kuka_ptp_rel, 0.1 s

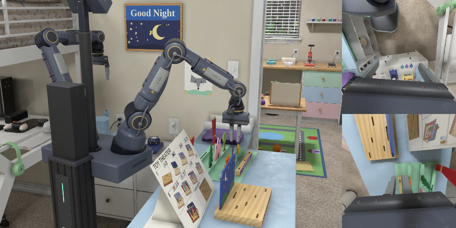R joints 43 13 -19 92 -7 58 -67, 256 -589 225, 0 0 -100, -16 99 0, 18. L joints -3 -3 5 97 -20 89 8, 351 273 411, 0 0 -100, 0 100 0, 110. Torso joints 571. Base. Camera -1258 -1175 789, 82 50 -27, 52 -86 0

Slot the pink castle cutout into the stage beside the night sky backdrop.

R: PTP_REL {A1 -2.78, A2 0.34, A3 0.85, A4 0.35, A5 -1.29, A6 0.07, A7 4.17}
